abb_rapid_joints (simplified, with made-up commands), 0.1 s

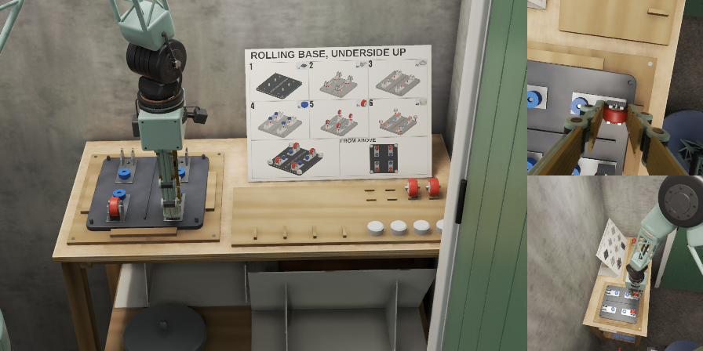R joints 36 39 127 0 14 54, 515 -353 66, 0 0 -100, -100 0 0, 37. Torso joints 145. Base. Camera -916 -569 1145, 81 1 -58, 0 -100 -2
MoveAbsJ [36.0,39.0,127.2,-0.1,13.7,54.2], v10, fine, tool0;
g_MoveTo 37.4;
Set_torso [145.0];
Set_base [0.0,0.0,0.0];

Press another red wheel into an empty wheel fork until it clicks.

MoveAbsJ [36.0,38.9,127.1,0.0,13.8,54.2], v10, fine, tool0;
g_MoveTo 28.7;
